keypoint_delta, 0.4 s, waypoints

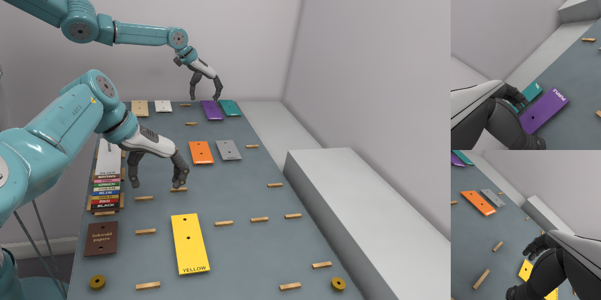R -102 415 527, -1 100 2, 97 0 24, 65, tips 15 7 124, 21 87 126, 4 87 125. L -30 440 1060, 0 100 0, -97 0 -24, 65, tips 15 -7 124, 22 -86 126, 4 -87 126. Base. Camera 512, 5 52 85, 99 -10 0

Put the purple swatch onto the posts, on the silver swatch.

R578492416499501495507500498t500500500i500500500m500500500 L500499500496500499504500501t500500500
